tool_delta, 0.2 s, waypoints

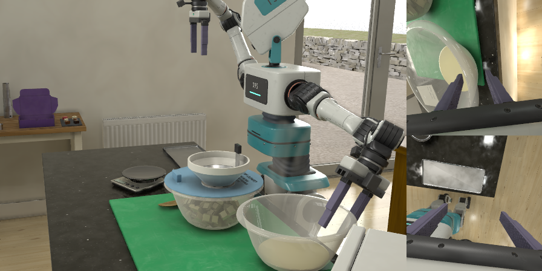R -17 155 2103, 0 100 0, -32 0 95, 128. L 324 504 1115, -49 85 -17, 81 52 28, 55. Base. Camera 590, 0 24 97, 100 -1 0

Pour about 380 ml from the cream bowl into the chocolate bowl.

R500499500 L500500500501501501460 B500500500
